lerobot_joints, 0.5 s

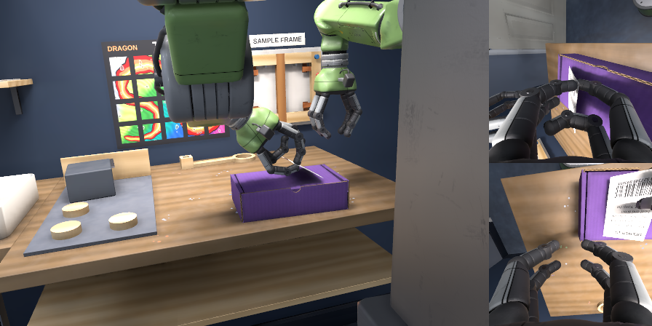R joints -7 16 51 33 43 -124 -40, 601 -134 147, 0 0 -100, 0 100 0, 32, tips 19 -24 147, 18 24 147, -18 24 147, -18 -24 146. L joints -3 -12 53 51 80 -103 -52, 507 -7 111, 7 -74 -67, -6 67 -74, 0, tips 18 14 141, 18 2 135, -18 -25 146, -18 -22 97. Torso joints 811. Base. Camera -234 226 320, 95 -16 -26, -18 -98 -6
{"right_j1.pos": -6.9, "right_j2.pos": 15.9, "right_j3.pos": 51.3, "right_j4.pos": 32.7, "right_j5.pos": 43.2, "right_j6.pos": -123.8, "right_j7.pos": -39.8, "right_grip.pos": 26, "right_thumb_x.pos": 18.8, "right_thumb_y.pos": -23.9, "right_thumb_z.pos": 146.7, "right_index_x.pos": 18.4, "right_index_y.pos": 24.4, "right_index_z.pos": 146.5, "right_middle_x.pos": -18.4, "right_middle_y.pos": 24.3, "right_middle_z.pos": 146.6, "right_ring_x.pos": -18.4, "right_ring_y.pos": -24.4, "right_ring_z.pos": 146.3, "left_j1.pos": -2.7, "left_j2.pos": -12.0, "left_j3.pos": 52.6, "left_j4.pos": 51.0, "left_j5.pos": 79.6, "left_j6.pos": -102.5, "left_j7.pos": -51.8, "left_grip.pos": 0, "left_thumb_x.pos": 17.8, "left_thumb_y.pos": 13.8, "left_thumb_z.pos": 140.9, "left_index_x.pos": 18.4, "left_index_y.pos": 1.7, "left_index_z.pos": 134.5, "left_middle_x.pos": -18.4, "left_middle_y.pos": -25.0, "left_middle_z.pos": 146.2, "left_ring_x.pos": -18.4, "left_ring_y.pos": -21.5, "left_ring_z.pos": 97.4, "t1.pos": 810.9, "forward.pos": 0.0, "left.pos": 0.0, "turn_left.pos": 0.0}

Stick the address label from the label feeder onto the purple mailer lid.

{"right_j1.pos": -6.9, "right_j2.pos": 15.9, "right_j3.pos": 51.2, "right_j4.pos": 32.7, "right_j5.pos": 43.2, "right_j6.pos": -123.8, "right_j7.pos": -39.8, "right_grip.pos": 26, "right_thumb_x.pos": 18.8, "right_thumb_y.pos": -24.2, "right_thumb_z.pos": 146.8, "right_index_x.pos": 18.4, "right_index_y.pos": 24.8, "right_index_z.pos": 146.6, "right_middle_x.pos": -18.4, "right_middle_y.pos": 24.7, "right_middle_z.pos": 146.7, "right_ring_x.pos": -18.4, "right_ring_y.pos": -24.8, "right_ring_z.pos": 146.4, "left_j1.pos": -1.1, "left_j2.pos": -10.6, "left_j3.pos": 49.8, "left_j4.pos": 49.5, "left_j5.pos": 79.3, "left_j6.pos": -101.4, "left_j7.pos": -55.5, "left_grip.pos": 0, "left_thumb_x.pos": 17.8, "left_thumb_y.pos": 9.3, "left_thumb_z.pos": 139.0, "left_index_x.pos": 18.4, "left_index_y.pos": 5.7, "left_index_z.pos": 132.7, "left_middle_x.pos": -18.4, "left_middle_y.pos": -24.9, "left_middle_z.pos": 146.3, "left_ring_x.pos": -18.4, "left_ring_y.pos": -21.4, "left_ring_z.pos": 97.4, "t1.pos": 810.9, "forward.pos": -0.1, "left.pos": 0.0, "turn_left.pos": 0.0}
